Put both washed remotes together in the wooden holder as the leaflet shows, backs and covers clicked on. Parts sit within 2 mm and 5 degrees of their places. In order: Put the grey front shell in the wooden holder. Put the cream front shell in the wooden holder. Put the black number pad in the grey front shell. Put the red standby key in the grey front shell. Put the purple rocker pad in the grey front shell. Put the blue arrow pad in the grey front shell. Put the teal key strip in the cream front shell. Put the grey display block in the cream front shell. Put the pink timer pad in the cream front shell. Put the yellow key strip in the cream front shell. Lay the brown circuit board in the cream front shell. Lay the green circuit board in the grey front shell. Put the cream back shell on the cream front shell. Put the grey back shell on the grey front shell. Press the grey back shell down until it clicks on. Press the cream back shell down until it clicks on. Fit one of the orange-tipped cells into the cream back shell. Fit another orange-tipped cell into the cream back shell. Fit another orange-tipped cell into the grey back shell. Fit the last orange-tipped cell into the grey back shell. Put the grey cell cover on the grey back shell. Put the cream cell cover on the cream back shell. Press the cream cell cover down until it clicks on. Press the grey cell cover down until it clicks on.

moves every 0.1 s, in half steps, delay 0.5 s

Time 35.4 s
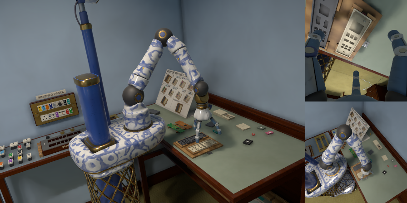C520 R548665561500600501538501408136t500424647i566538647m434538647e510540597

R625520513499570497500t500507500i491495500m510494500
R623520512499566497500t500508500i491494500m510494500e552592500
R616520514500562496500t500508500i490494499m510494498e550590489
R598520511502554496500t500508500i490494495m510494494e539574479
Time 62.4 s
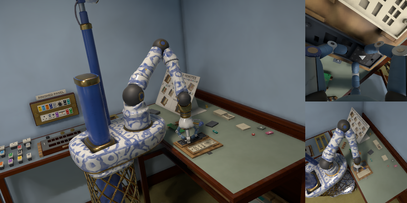C520 R527684583501600500410500456044t500469633i526514632m474514632e503555625

R500488500500498500500i502502501m498502501
R503474499500492500500t500503499i498499500m502499500
R512464498500474500500t500508499i492495499m508495499
R524460499500454500500t500511499i489493499m511493499
R543470501500436500500i490494500m510494500
R558482501500426500500t500506500i496497500m504497500e512502492
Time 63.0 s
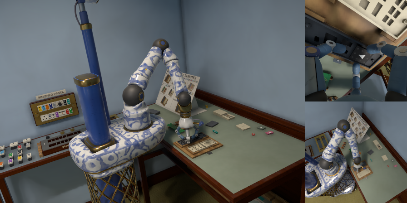C520 R527684583500600500410500456049t500468633i528517633m472517633e502554624

R568492503500422500500t500504500i496497500m504497500
R571496502500420500500i497498500m503498500
R571498502500420500500t500502500
R571498502501422498500t500500499i497499498m503499498
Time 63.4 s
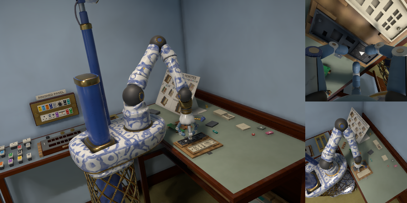C520 R530676583501600500423501436032t500477633i521513633m479512633e499548621

R571500502501422498500t500503498i495497497m505497497e533516483
R572500500501420498500t500499500i499499500m501499500e533518483
R573500502499420497500t500502500i498498499m502498499
R573498502499420497500t500500502i502501502m498501502
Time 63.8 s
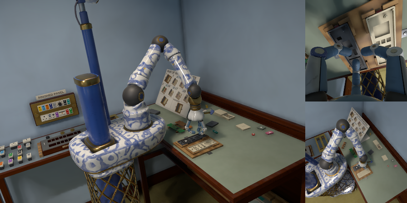C520 R544675583499600500471500404021t500481633i516509633m484509633e505550618

R571498502501422498500t500500501i502501501
R572498500501422498500
R572500500501422498500
R571500502501420498500
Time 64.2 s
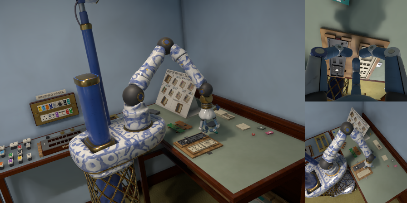C520 R559675583499600500529500404016t500482632i513507631m487507631e512554615

R571498502500420500500e534528475
R571498502500420500500e534530475
R573500502501420498500e534530471
R571500502501422498500
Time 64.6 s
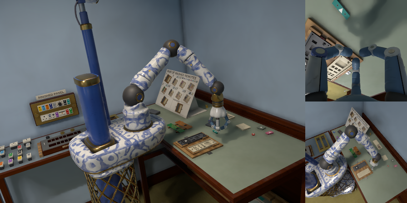C520 R575675583500600500577500436018t500483633i515508632m486508633e520558609

R571500502501422498500
R571500502501420498500
R571500502501420498500
R567502500499422497500
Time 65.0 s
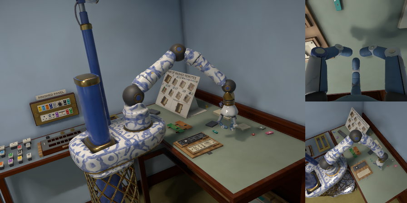C520 R590675584499600500599501489018t500482633i515508632m485508633e528564603

R560506501499426497500
R551508502501432498500
R539508501501448498500
R523506501501468498500
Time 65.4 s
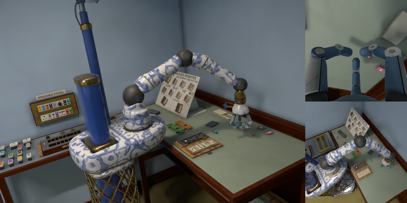C520 R605675584499600500589501546018t500482633i515508632m485508633e535573595

R511504500501484498500
hold
R500500500
R499498502500502500500
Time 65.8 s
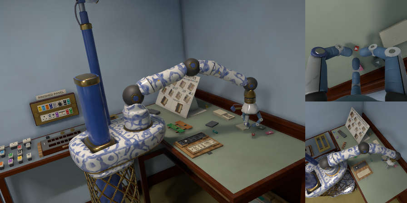C520 R616677584499600500555500584018t500482633i515508632m485508633e541585588

hold
R500500500
R498502499
R500512500
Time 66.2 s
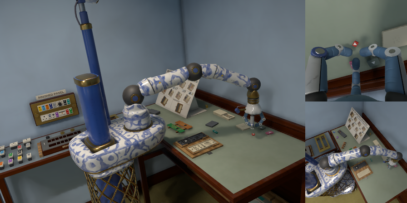C520 R619677584500600500545500589018t500482633i515508632m485508633e541586587

R500522500500498500500
R501538498
R503548499500498500500
R503544499500498500500
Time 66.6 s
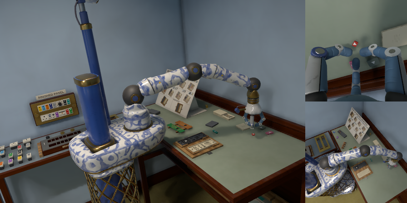C520 R619677584500600500546500589018t500482633i515508632m485508633e541586587

R500528500
R500512500
hold
hold
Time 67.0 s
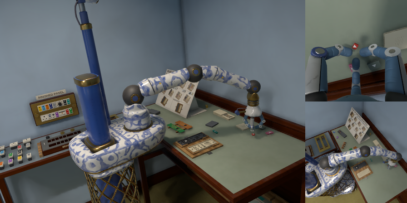C520 R618683584500600500545500589018t500482633i515508632m485508633e543592587

Rt500503500i498499500m503499500
Rt500506500i496498500m505498500
Ri496498500
Rt500505500i496498500m504498500
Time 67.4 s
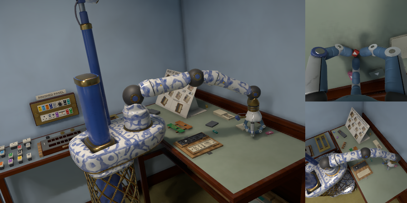C520 R619689584500600500544500590018t500482633i515508632m485508633e543595586

Rt500501498i498499498m502498498
Ri497498497m503498497
hold
hold
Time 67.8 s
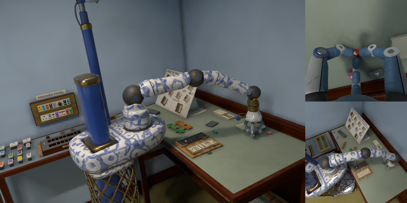C520 R619688584500600500544500590011t500487633i513507633m489507633e543595586

hold
hold
hold
hold
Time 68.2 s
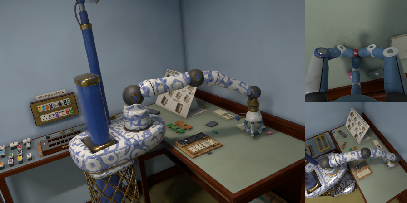C520 R619689584500600500544500590012t500486632i513507633m489506633e543595586

R500498500
R500496500
R500494500
R500488500
R499482502
R497480501
R498480499
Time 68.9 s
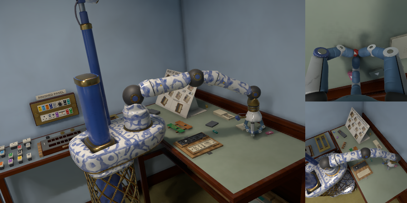C520 R619688584500600500544500590012t500486632i513507633m489506633e543595586

hold
hold
hold
R497486501500502500500e495490511
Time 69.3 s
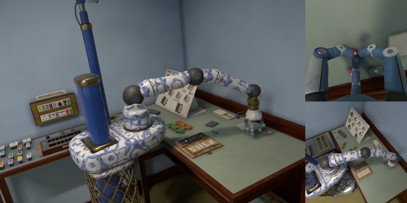C520 R619685584500600500544500590012t500486632i513507633m489506633e543592587

R488474502500504500500
R465464505500510500500
R439462507500518500500
R406472513500524500500
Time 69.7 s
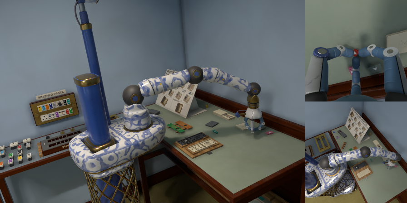C520 R619684584500600500544500590012t500486632i513507633m489506633e542591586

R380486517499528502500
R369496519499532502500
R367500518499532502500
R365500517499532502500
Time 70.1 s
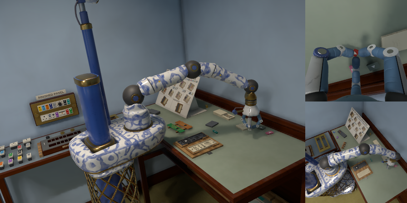C520 R612677585500600500551499586012t500486632i513507633m489506633e538578592

R367500518499532502500e437440526
R367502518501532503500e441448523
R371506518501530503500e446456516
R388514514498526504500e461470510
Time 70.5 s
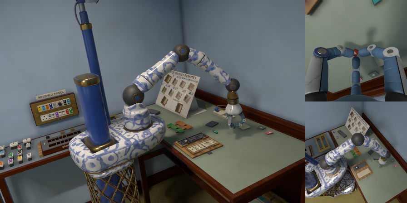C520 R586676589501600500568499573012t500486632i513507633m489506633e525557599

R411522510498522504500e478484506
R443524506499516502500
R468520504500510500500
R486512503
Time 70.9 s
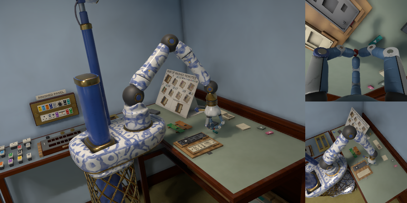C520 R559676593502600501583498556012t500486632i513507633m489506633e512545603

hold
hold
Rt500501500i496498497m503500498
R500500500
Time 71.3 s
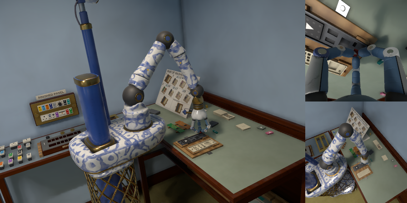C520 R545680594501600500589499546012t500486632i513507633m489506633e510543603

R500504500
R501508503
R503510503
R502510501
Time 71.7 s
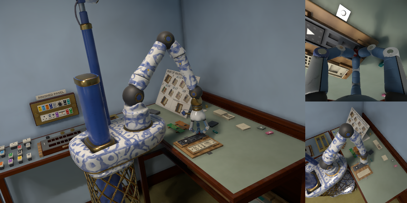C520 R545681594501600500589499545012t500486632i513507633m489506633e510544603

R500508500
R500506500
R500504500t500502499i497499499m502498499
R501502498
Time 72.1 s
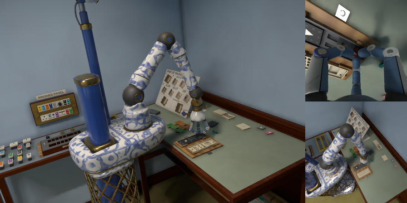C520 R545682595501600500589499545012t500486633i512506632m489507632e511545604

R501502498
hold
hold
R500500500i498499499
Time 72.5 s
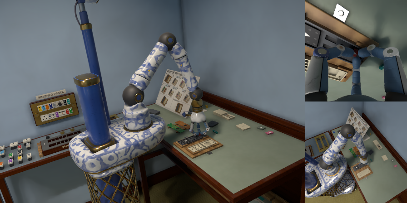C520 R545684595501600500589499545012t500486633i512506632m489507632e512546603

Rt500501500i499500500m501499500
Rt500499500i501500500m499500500
R500500500t500498500i501501500m499501500
Rt500497500i502501500m498502500
Rm498502500
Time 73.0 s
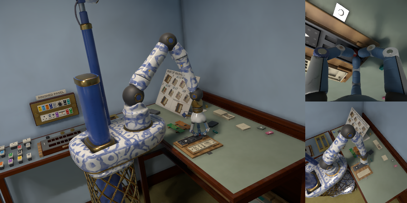C520 R545684595501600500589499545011t500486633i512507632m489507633e513546603

Rm498501500
Rm498501501
Rm498501501
hold
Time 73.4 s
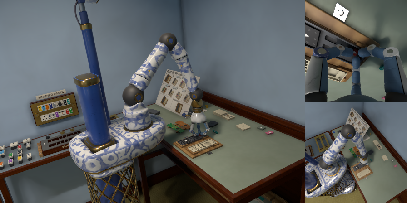C520 R545684595501600500589499545014t500484633i513507632m488507633e513546603

Rm498501501
Rm498500501
hold
R500498500m498500501
R500488500m497500501
R497476503500498500500t500498500i502501500m496502501
R489464511500492500500t500492500i507504500m493504500
R479458524500484500500t500491499i508505500m493504499
R458466549499476502500t500494499
R437482573499472502500
